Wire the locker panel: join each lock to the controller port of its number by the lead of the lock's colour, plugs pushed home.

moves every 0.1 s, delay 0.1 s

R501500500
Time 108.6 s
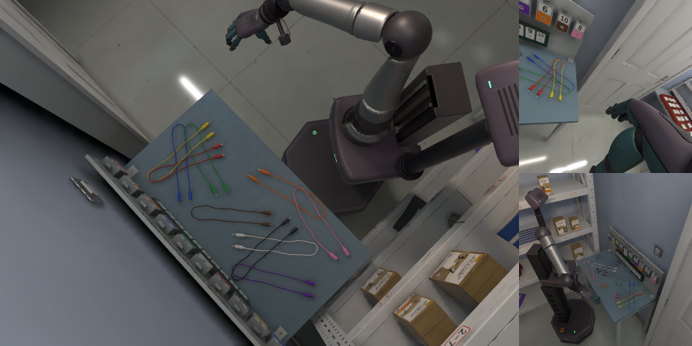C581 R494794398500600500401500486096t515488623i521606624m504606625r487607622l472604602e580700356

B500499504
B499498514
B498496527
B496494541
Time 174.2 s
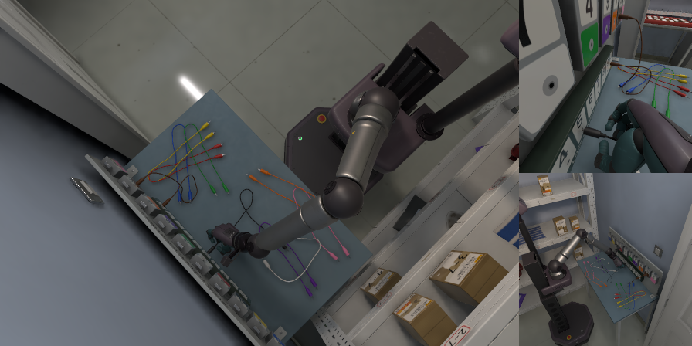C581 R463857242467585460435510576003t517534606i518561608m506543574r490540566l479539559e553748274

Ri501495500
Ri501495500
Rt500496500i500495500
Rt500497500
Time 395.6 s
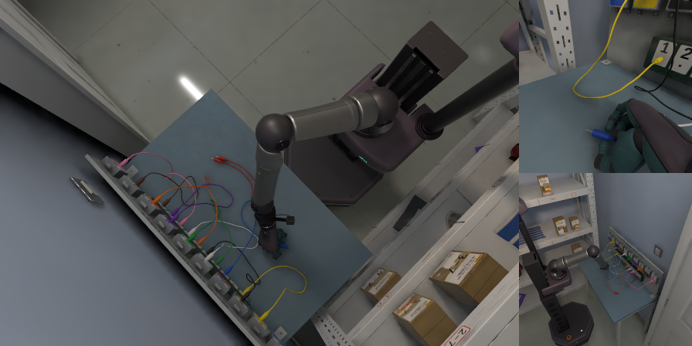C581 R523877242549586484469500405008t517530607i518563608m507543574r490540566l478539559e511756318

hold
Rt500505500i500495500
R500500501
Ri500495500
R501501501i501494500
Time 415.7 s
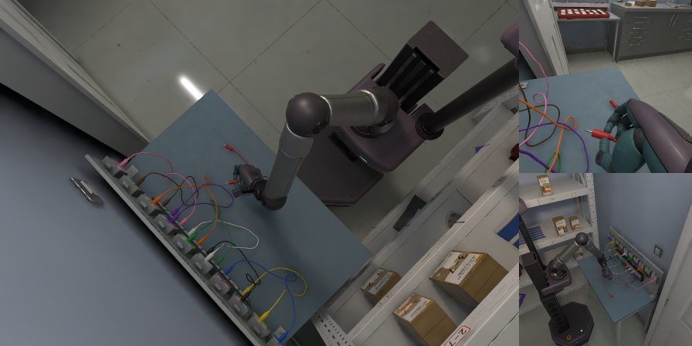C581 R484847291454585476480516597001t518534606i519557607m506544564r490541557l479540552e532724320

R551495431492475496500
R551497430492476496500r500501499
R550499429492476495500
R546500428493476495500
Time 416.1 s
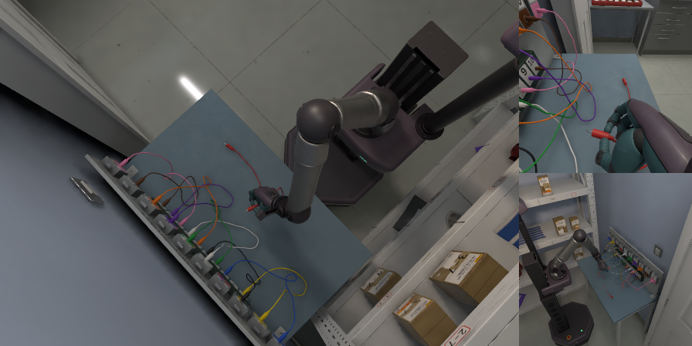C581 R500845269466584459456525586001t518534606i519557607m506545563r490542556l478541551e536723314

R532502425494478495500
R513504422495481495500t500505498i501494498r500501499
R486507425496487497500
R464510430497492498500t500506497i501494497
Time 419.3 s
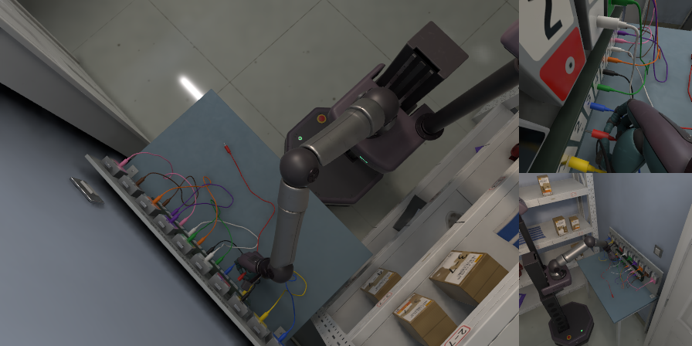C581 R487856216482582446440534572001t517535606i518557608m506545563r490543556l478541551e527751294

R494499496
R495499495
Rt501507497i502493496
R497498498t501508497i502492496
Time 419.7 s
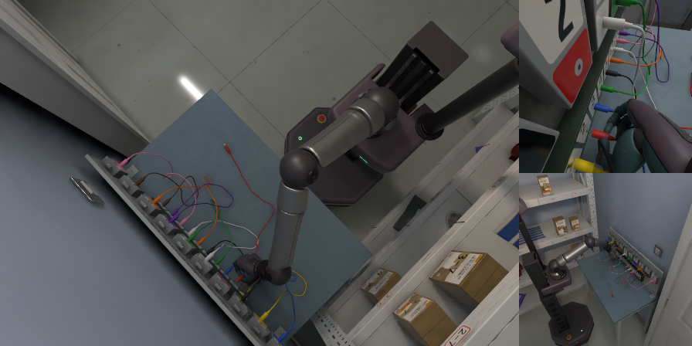C581 R486856215482582446440534573001t517535606i518557608m506545563r490543556l478541551e527753293

Rt502509496i502491495
Rt502510495i502489494
Rt502512494i502488493
Rt501513493i501487492
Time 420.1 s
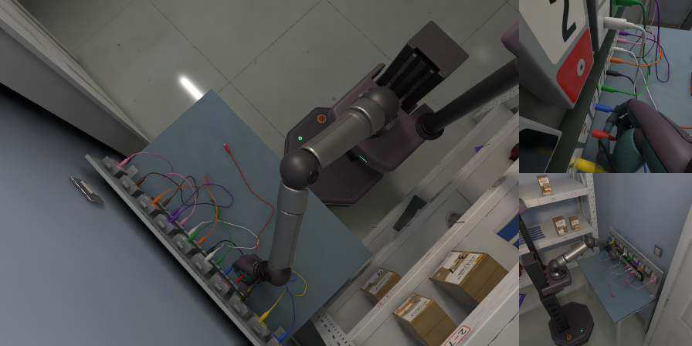C581 R486856215482582446441534573001t518535606i521557609m506545563r490543556l478541551e527753293

hold
R498500499
R498500499499499500500
hold
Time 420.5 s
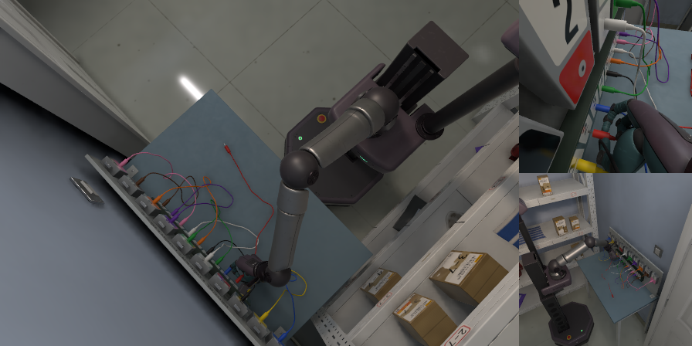C581 R486856215481583447441533573001t516535606i522558609m506545563r490543556l478541551e527753293

hold
hold
Rt504520488i501480485m500500501r500500501
R497499497t506528480i503473476
R496500495
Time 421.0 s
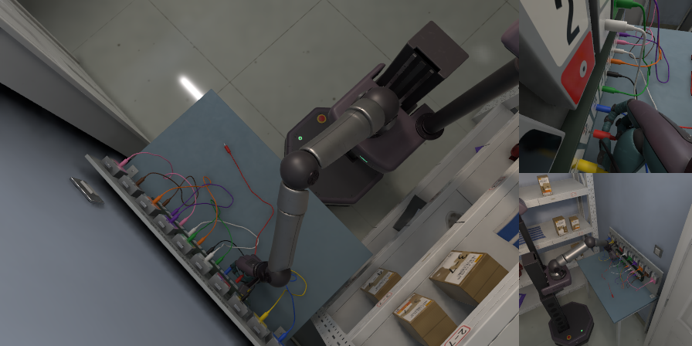C581 R485856214481582447440533573000t515536605i519557609m506545563r490543556l478541551e527753293

R494500494t507528480i506472476r500501500
R493499493i507472476m500500499
R491499491
R492499491
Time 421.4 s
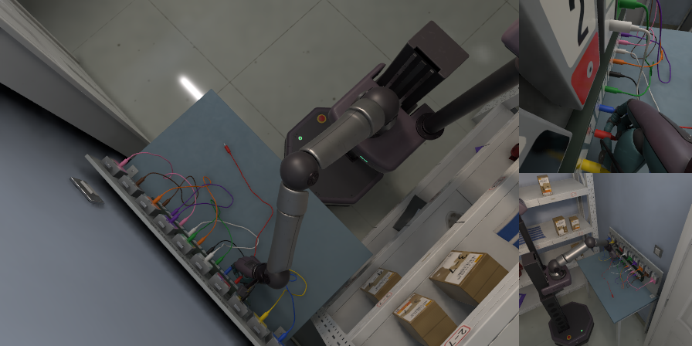C581 R484855213481583447441533573000t514537605i518558609m506545563r490543556l478541551e527755292

hold
hold
hold
hold
hold
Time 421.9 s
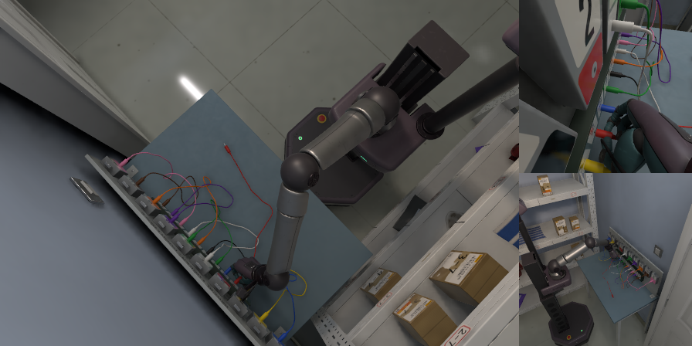C581 R484855212481583447441533574000t514538605i518559609m506545563r490543556l478541551e527756291

hold
hold
hold
hold
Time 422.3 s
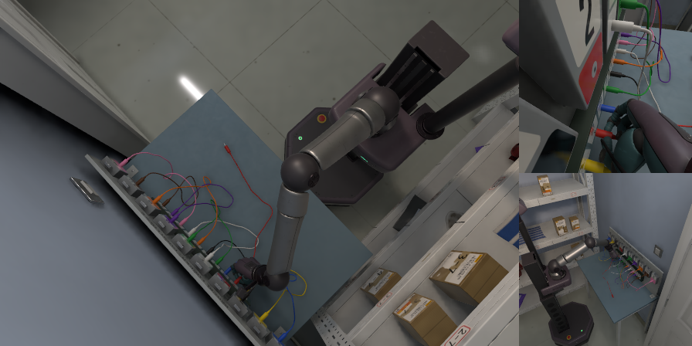C581 R484855212480583447442533574000t514539605i518560609m506545563r490543556l478541551e527756291

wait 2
R498501500498497500500
R502502506498497501500t506519486i506476482m500500503r500499501l500499501
R506504512497497501500t504505497i502490493m500499506r500499504l501498505
R510506516497497501500t503494500i500502498m500497509r500496506
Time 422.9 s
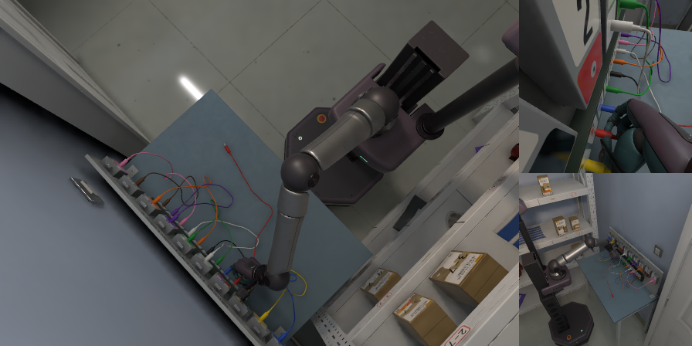C581 R484855212479582447441533573000t515538606i518559609m506545564r490543557l478541552e527754292

R511506516t502493501i500505499m500499505r500498507l500499504
Rt501493501i500506499m500500503
Ri499506500m500500502r500501503l500500502
Rt500499500m500501504r500500502
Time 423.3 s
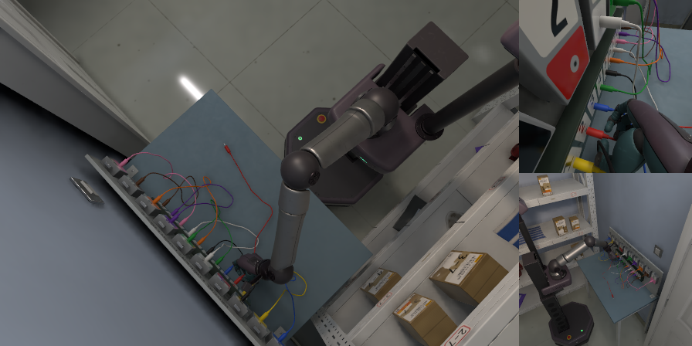C581 R487857216480581445439533571007t518531607i519562607m506543571r490540564l478539556e527751293

Rl500500502
Ri499503500l500500502
hold
Ri499502501
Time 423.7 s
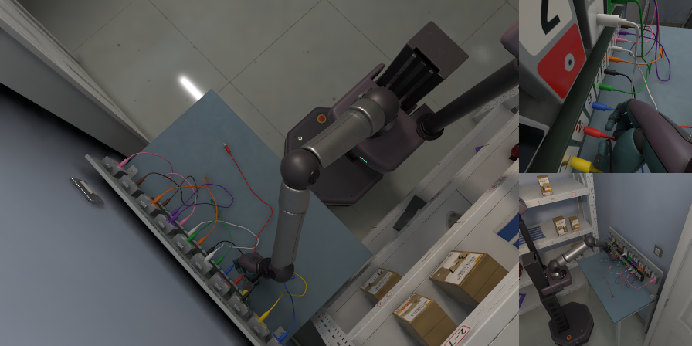C581 R487857216480581444439534571008t518530607i518564607m506544575r490540566l478539559e527751293

hold
Rt500505500i500498501
Ri500496500
Ri501495500
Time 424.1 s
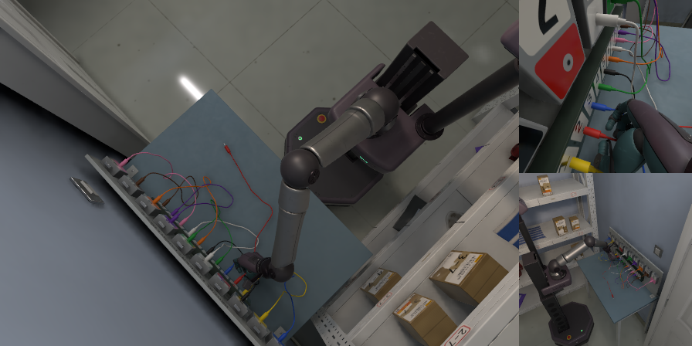C581 R487857216480581444439534571006t518533607i518563608m506544575r490540566l478539559e527751294

Ri501495500
Ri501495500
Ri500495500
Rt499502500i500495500
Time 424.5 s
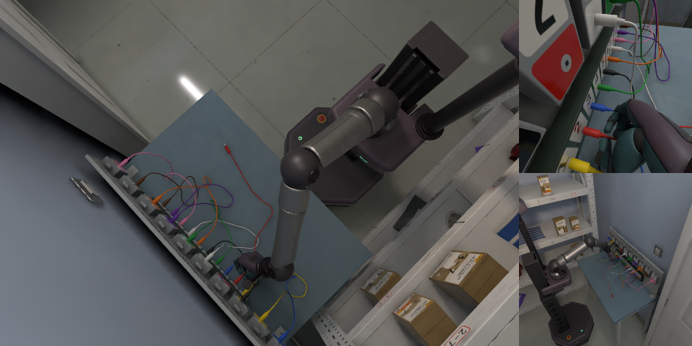C581 R487857216480581444439534571001t518535607i519558608m506544575r490540566l478539559e527751294

Rt500503500i501495500
Rt500504500i501495500
Ri500499499
Rt500504497i500495497m500500499r500500499
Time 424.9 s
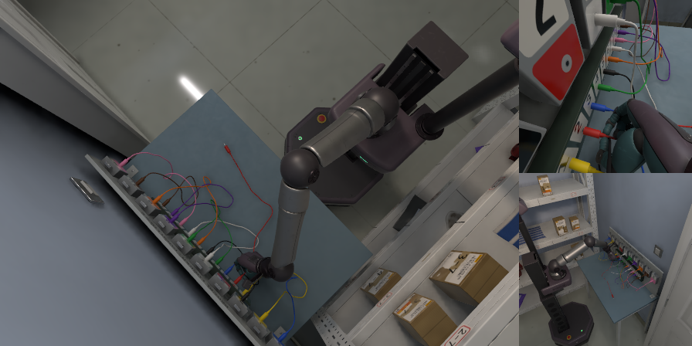C581 R487857216480581444439534571000t518536607i519554609m506544575r490540566l478539559e527751294

Rt501509494i502490494m500500497r500500497l501500497
Rt502513492i503486491
R500499501i503487492m500500497r500500497
Rm500500497r500500497l501500498
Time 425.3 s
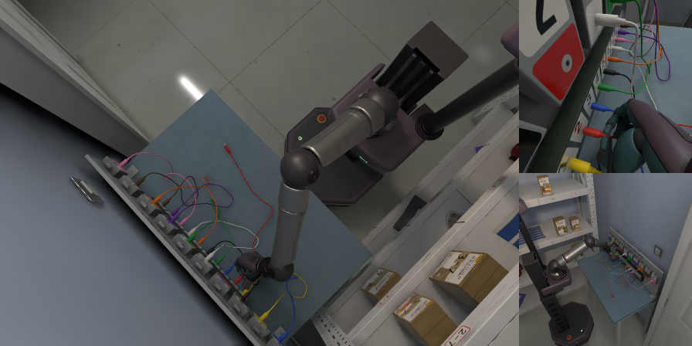C581 R487857216480581444439534571000t518537606i519552608m506544572r490540563l479539557e527751294

R499498499m500500497l501501498
R497498497m500500497r500500497l500500498
R496498495m500500497r500500497l500500498
R494498493
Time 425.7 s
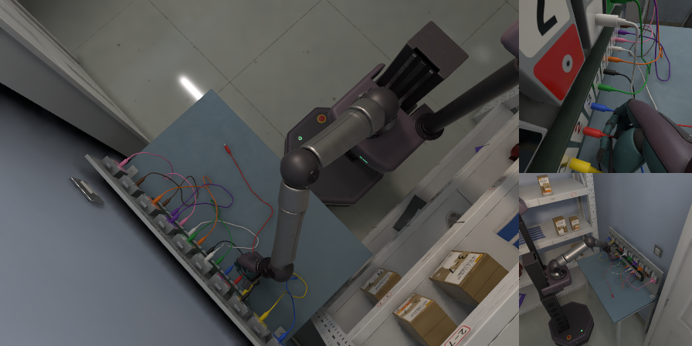C581 R487857216480581444439534571000t518538606i519552608m507544568r491540560l479540554e527752293

R493497491m500500497r499501498l500501498
R492497490
Rm500500497r499501498l500501498
hold
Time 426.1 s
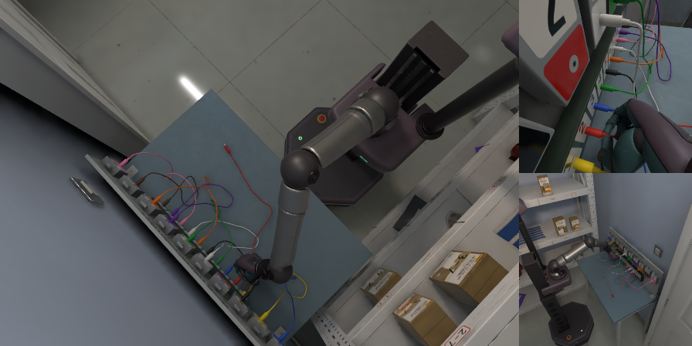C581 R486857215480581445439534572000t516539604i519553608m507544565r490541558l479541552e527753293

hold
Rm500501499r500502499l500501499
hold
R494496496
